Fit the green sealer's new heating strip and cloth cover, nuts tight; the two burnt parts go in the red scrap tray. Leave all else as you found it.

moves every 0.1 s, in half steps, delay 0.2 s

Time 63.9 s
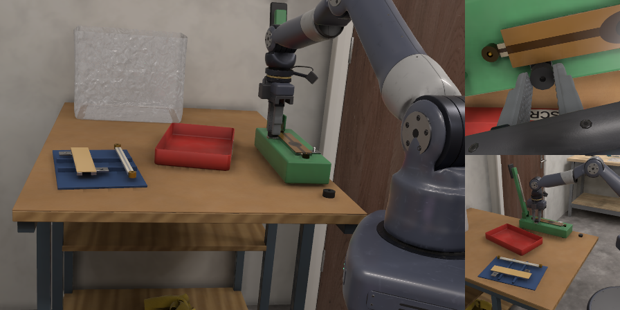C515 R535580612500600500557500418026e563491538

R499498498500382500500
R500498498498382500500
R500498498498410500500
R500498498500456500500
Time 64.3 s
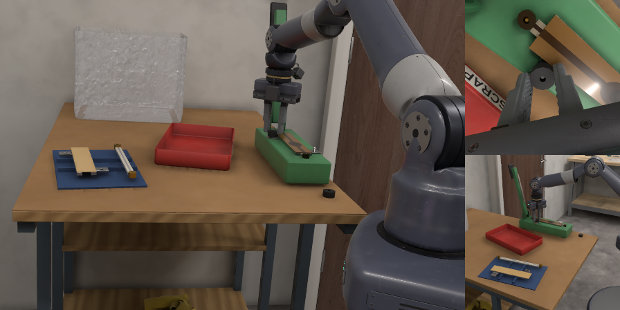C515 R535580613500600500598500483026e563491538

hold
hold
R500498498500500498510
R500498498500500498508
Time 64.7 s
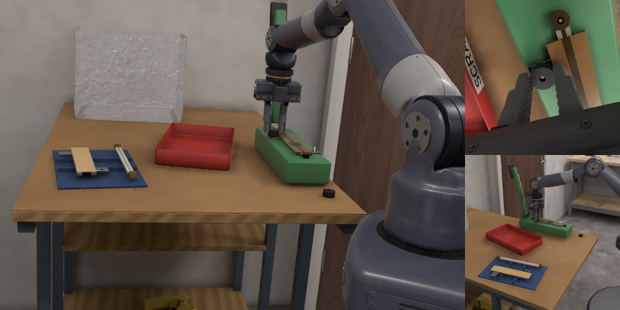C515 R535580613499600500599501513026e563491538

hold
hold
R500500498500508500500
R500500498500550500500
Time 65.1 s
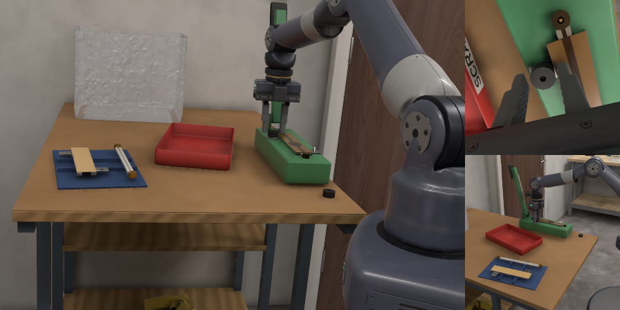C515 R535580613500600500599500513034e563491538

R500498498502594500500
R500498498502614500500
R500498498502618500500
R502498499500620500500
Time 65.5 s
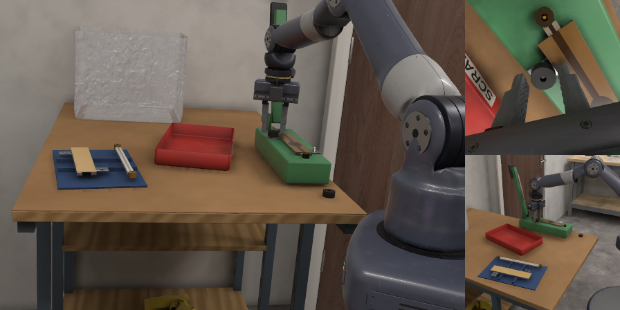C515 R535580612500600500594500466034e563491538

R502498499500620502500
R500498498501616502500
R500498498502618500500
R500498498500618500500
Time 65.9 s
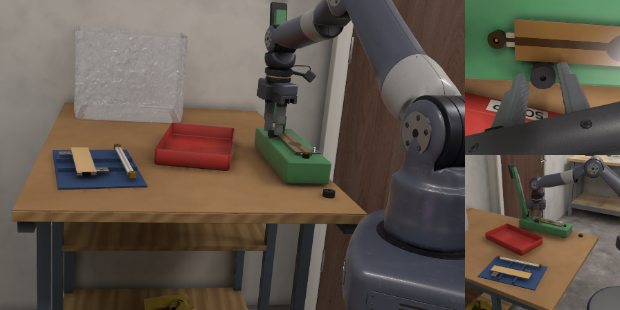C515 R535580612500600500521500402034e563490538

R500498498500616500500
R500498498500618500500
R500498498500618500500
R500500498500620500500
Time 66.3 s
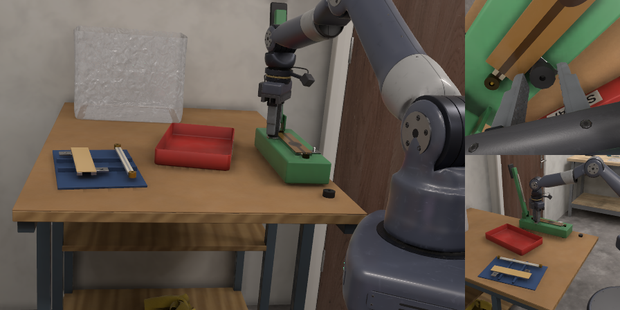C515 R535580612500600500446500416034e563491538

R500500498502620500500
R500498498502616500500
R502496499502616500500
R502498499500618502500
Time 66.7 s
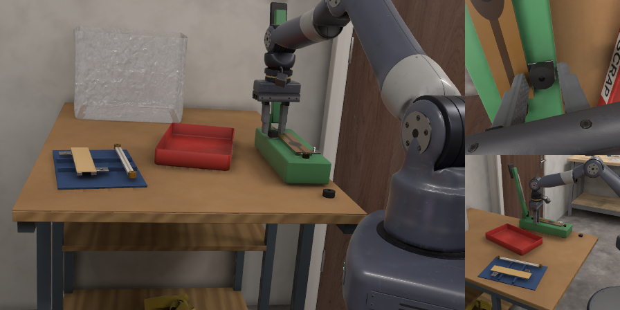C515 R535580612501600500400501491034e563491538

R500498498500618502500
R500500498502616500500
R500498498502618500500
R500498498500618500500
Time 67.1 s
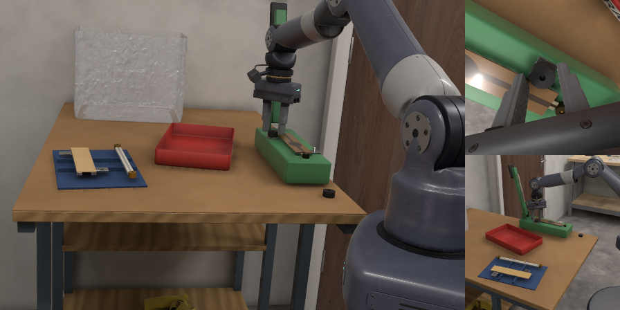C515 R535580612500600499431500572034e563491538

R500498500500620500500
R500500500502618500500
R500498498502616500500
R500498498500618500500
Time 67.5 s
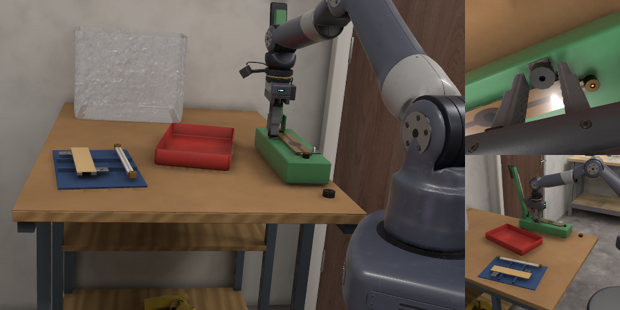C515 R535580613500600500513500599034e563491538

R500498498500608500500
R500498498502570500500
R500498498502524500500
hold
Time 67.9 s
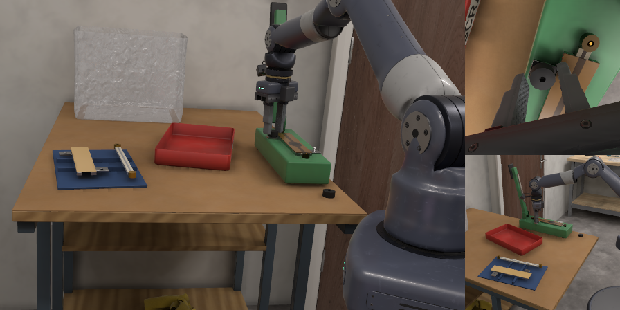C515 R535580612500600500581500558034e563491538

hold
R500498498500498500466
hold
hold
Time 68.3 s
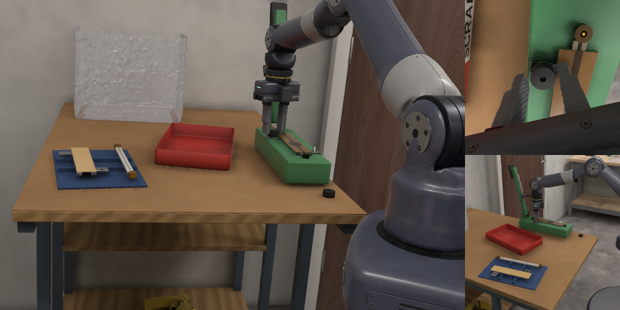C515 R535580612500600500584500554028e563491538

R500498498
R500498498500492500500
R500498498500454500500
R500498498500412500500
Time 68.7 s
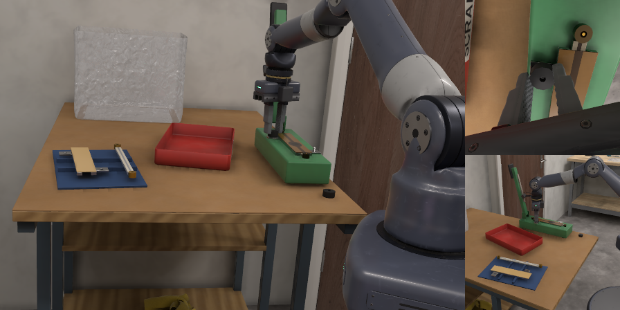C515 R535580612500600500583500556025e563491538

R500498498500394500500
R500498498500390500500
R500498498498390500500
R500498498498390500500
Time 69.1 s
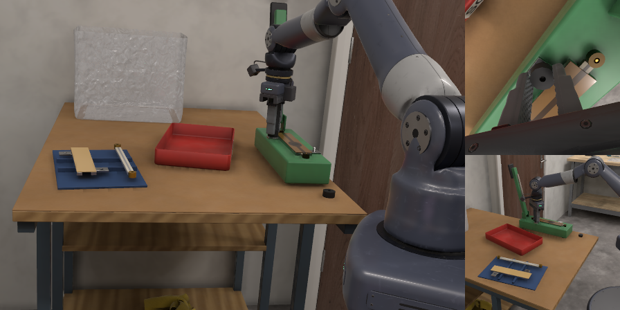C515 R535580612500600500523500597025e563491538

R502498499500392500500
R502498499500392500500
R502498500500390500500
R500498500500390500500
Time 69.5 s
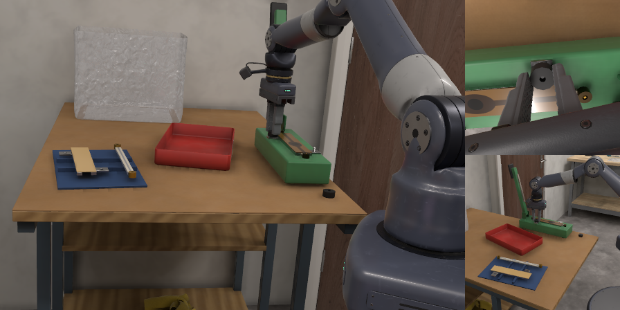C515 R535580612500600500444500583025e563491538

R500498500500390498500
R500498500500388498500
R500498500500388500500
R500498500500390500500
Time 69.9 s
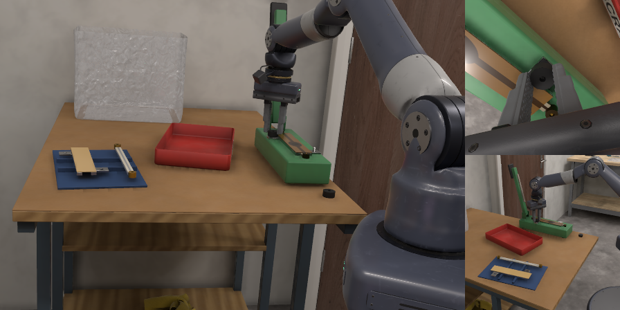C515 R535580612500600500401500514025e563491538

R500498500500392500500
R500498500500390500500
R500498500500390500500
R500498500500392500500
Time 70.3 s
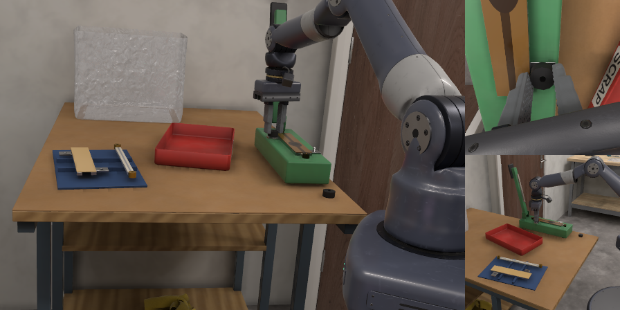C515 R535580612500600499430500428025e563491538

R500498500500388500500
R500498500500392500500
R500498500500392500500
R498498500500388500500
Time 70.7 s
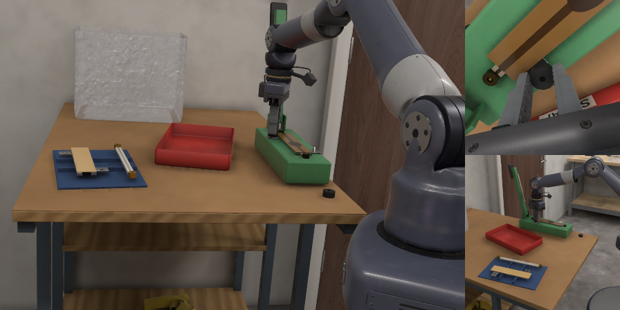C515 R535580612500600500495500400025e563491538

R498498500500390500500
R498498500500392500500
R500498498500390500500
R500498498500388500500
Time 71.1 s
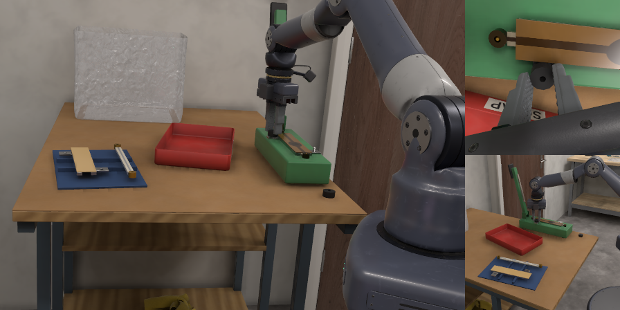C515 R535580612500600500571500430025e563491538

R500498498500390498500
R500498498500400498500
R500498498500436500500
hold
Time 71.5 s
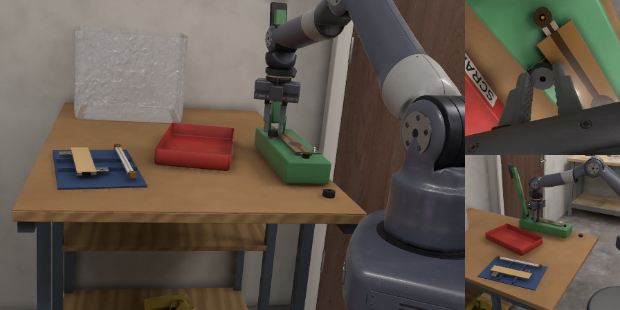C515 R535580612500600500600500503025e563490538

hold
R500498498500500500500
R500498498500500500510
hold
hold
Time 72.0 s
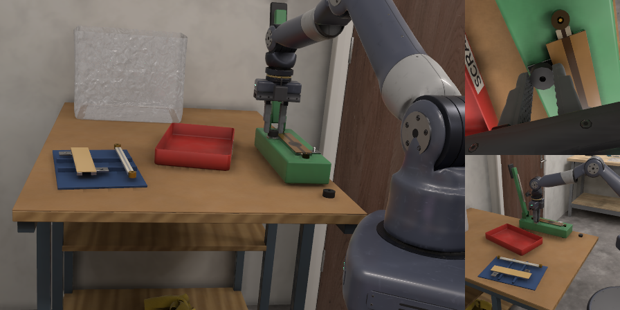C515 R535580612500600500599500513025e563491538

hold
R500498498500508500500
R500498498500550500500
R500498498500594500500
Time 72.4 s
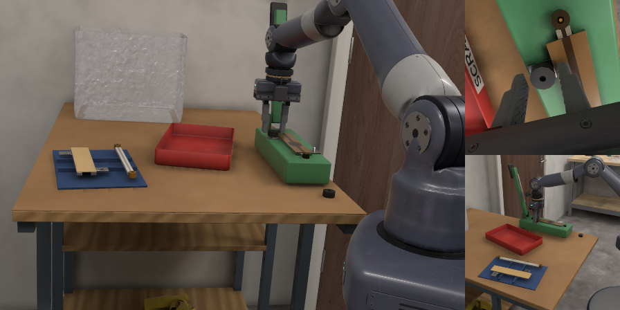C515 R535580612500600500599500511035e563491538

R500500498500614500500
R500500498502618500500
R500498498502618500500
R500496498500616500500
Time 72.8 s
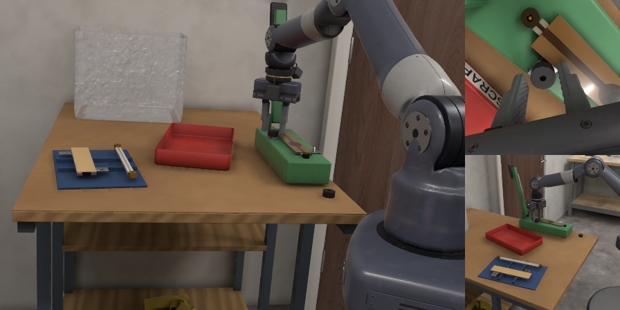C515 R535580612500600500584500446035e563490538

R502498500500618500500
R502500499500618500500
R500498498500618500500
R500498498502618500500
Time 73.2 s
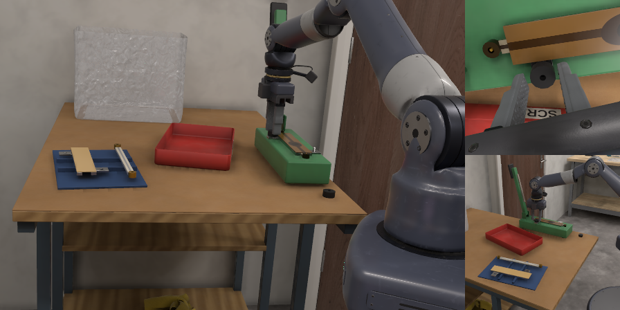C515 R535580613500600500511500401035e563491538

R500498498502618500500
R500498498500618500500
R500498498500618502500
R500500498502616500500
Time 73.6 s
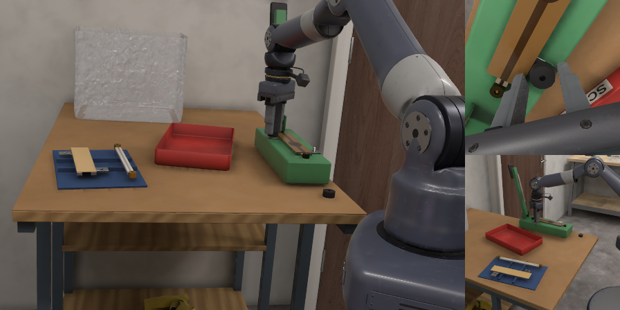C515 R535580612501600500428500430035e563491538

R502498499502618500500
R500498498500618500500
R500498498500618502500
R500500498502616500500
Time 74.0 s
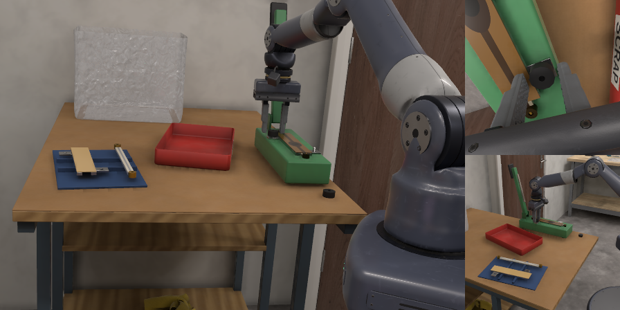C515 R535580612500600500401500513035e563491538

R502498499502618500500
R500498498500618500500
R500498498500620500500
R500498498502618500500
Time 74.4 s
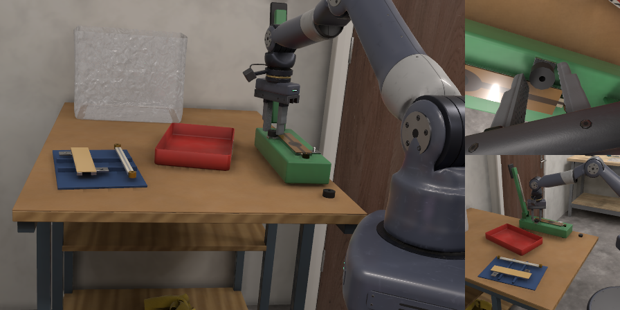C515 R535580612500600500447500585035e563491538

R500498498502616500500
R500498498502620500500
R500498500502618500500
R500498498500608502500
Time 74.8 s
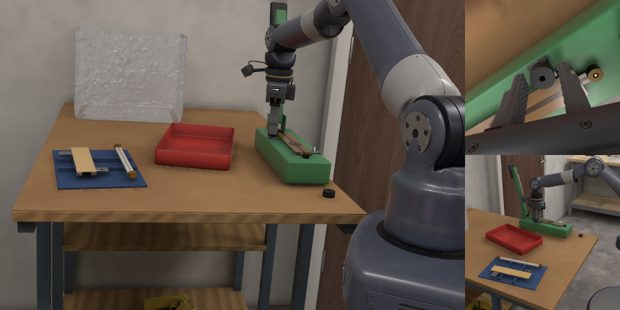C515 R535580612500600500545500589035e563491538

R500498498500566502500
R500498498500522500500
R500498498
hold
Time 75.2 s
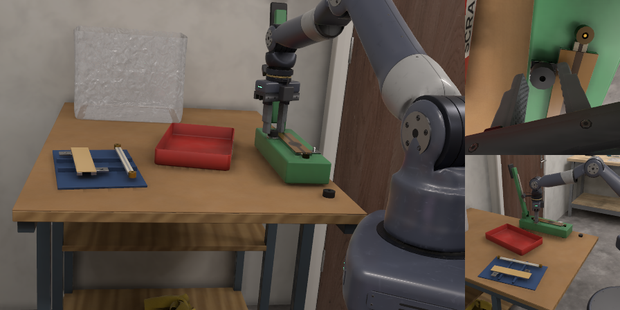C515 R535580612500600500584501555035e563491538

R500500498500500500465
hold
R500498498
hold
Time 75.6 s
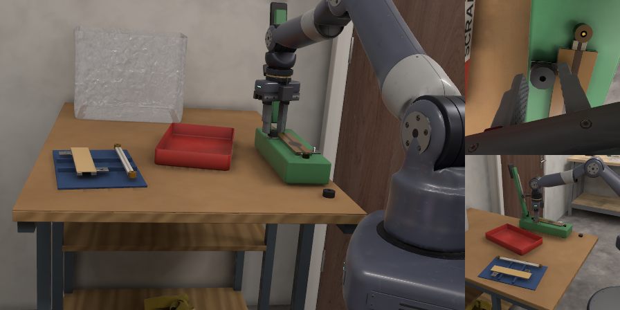C515 R535580612500600499584500555026e563491538

R500498498502492500500
R500498498500450500500
R500498498500404500500
R500498498500386500500
